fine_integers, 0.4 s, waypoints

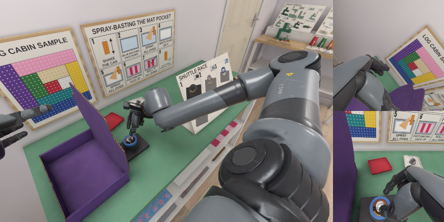R 519 -249 125, 7 46 -88, 88 -45 -16, 12, tips 17 27 124, 25 66 125, 6 44 75, -13 41 66. L 530 -6 350, 53 -78 -32, -66 -62 43, 96, tips 17 13 122, 29 -106 123, 6 -107 125, -18 -107 121. Base. Camera 111 -58 603, 54 -52 -66, -69 -72 0
51943,-24871,12497,-23575,-13847,-4274,1200,1683,2656,12361,2526,6622,12474,560,4389,7540,-1315,4065,6620,53042,-551,34969,20086,-5174,11176,9600,1686,1263,12196,2906,-10595,12350,560,-10687,12460,-1799,-10704,12098,0,0,0

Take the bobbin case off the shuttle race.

52459,-24136,8397,-23586,-13844,-4279,1170,1657,2601,12377,2526,6640,12424,560,4318,7487,-1313,4064,6629,53073,-559,34952,20084,-5174,11174,9600,1683,1261,12197,2906,-10594,12350,560,-10686,12460,-1800,-10705,12098,0,0,3
